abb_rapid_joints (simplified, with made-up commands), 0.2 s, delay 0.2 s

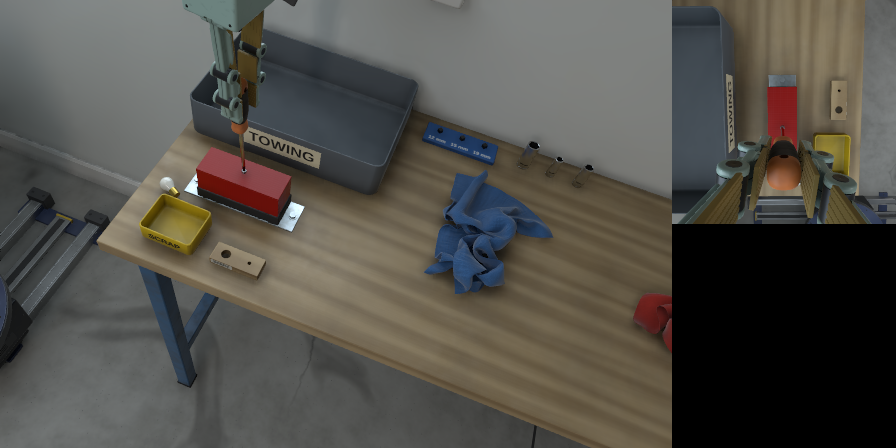R joints -26 39 90 0 51 -147, 785 367 255, 0 0 -100, -12 -99 0, 31. Torso joints 167. Camera 1084 -180 825, -12 57 -81, 92 37 12
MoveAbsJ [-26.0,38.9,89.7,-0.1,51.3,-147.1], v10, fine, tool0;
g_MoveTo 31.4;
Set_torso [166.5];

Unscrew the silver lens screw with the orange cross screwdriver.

MoveAbsJ [-26.0,38.6,89.4,-0.1,51.9,-134.8], v30, fine, tool0;
g_MoveTo 22.0;
